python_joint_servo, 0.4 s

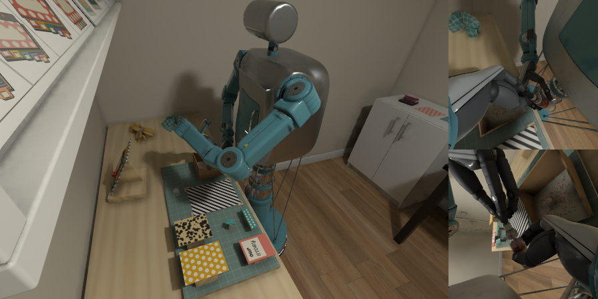R joints 7 42 -72 112 127 -4 12, 194 34 886, -25 96 11, 75 27 -61, 25, tips 15 26 124, 20 66 125, 4 66 125. L joints 56 15 -74 91 94 -92 0, 256 14 934, -68 37 -64, 10 90 42, 0, tips 15 -41 124, 24 -50 125, 6 -50 125. Torso joints 369. Base. Camera 491 807 1550, -25 -77 -59, -96 29 3
right.servo_j([0.123, 0.739, -1.254, 1.955, 2.218, -0.066, 0.212])
right.gripper.move(0.025)
right.move_thumb(0.015, 0.026, 0.124)
right.move_index(0.020, 0.066, 0.125)
right.move_middle(0.004, 0.066, 0.125)
left.servo_j([0.984, 0.265, -1.293, 1.591, 1.635, -1.601, -0.006])
left.gripper.move(0.000)
left.move_thumb(0.015, -0.041, 0.124)
left.move_index(0.024, -0.050, 0.125)
left.move_middle(0.006, -0.050, 0.125)
torso.move(0.369)
base.move(0.000, 0.000, 0.000)

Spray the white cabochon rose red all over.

right.servo_j([0.123, 0.740, -1.250, 1.957, 2.219, -0.067, 0.213])
right.gripper.move(0.010)
right.move_thumb(0.019, 0.053, 0.115)
right.move_index(0.020, 0.050, 0.120)
right.move_middle(0.004, 0.055, 0.121)
left.servo_j([0.969, 0.276, -1.301, 1.605, 1.624, -1.592, -0.007])
left.move_thumb(0.015, -0.044, 0.123)
left.move_index(0.023, -0.048, 0.125)
left.move_middle(0.006, -0.049, 0.124)
